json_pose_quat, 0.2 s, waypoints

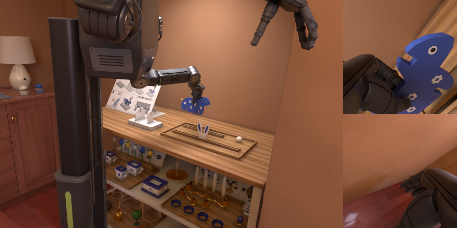R 441 -229 531, 0 0 -100, 100 0 0, 81, tips 13 -10 103, 18 89 104, 3 90 105, -11 90 102, -24 88 86. L 265 650 171, -21 10 -97, -49 -87 1, 3, tips 12 -30 104, 21 -44 106, 5 -46 105, -8 -34 49, -18 -34 45. Base. Camera 287 -788 532, -10 95 -29, 99 12 5
{"right": {"position": [0.441, -0.229, 0.531], "rotation": [0.001, -0.707, -0.707, 0.001], "gripper": 0.081, "thumb": [0.013, -0.010, 0.103], "index": [0.018, 0.089, 0.104], "middle": [0.003, 0.090, 0.105], "ring": [-0.011, 0.090, 0.102], "little": [-0.024, 0.088, 0.086]}, "left": {"position": [0.265, 0.650, 0.171], "rotation": [0.024, -0.960, 0.252, 0.117], "gripper": 0.003, "thumb": [0.012, -0.030, 0.104], "index": [0.021, -0.044, 0.106], "middle": [0.005, -0.046, 0.105], "ring": [-0.008, -0.034, 0.049], "little": [-0.018, -0.034, 0.045]}, "base": [0.000, 0.000, 0.000]}

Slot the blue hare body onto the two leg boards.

{"left": {"position": [0.200, 0.674, 0.192], "rotation": [0.019, -0.960, 0.253, 0.121], "gripper": 0.000, "thumb": [0.015, -0.047, 0.097], "index": [0.017, -0.034, 0.101], "middle": [0.004, -0.038, 0.101], "ring": [-0.008, -0.035, 0.048], "little": [-0.018, -0.034, 0.043]}}
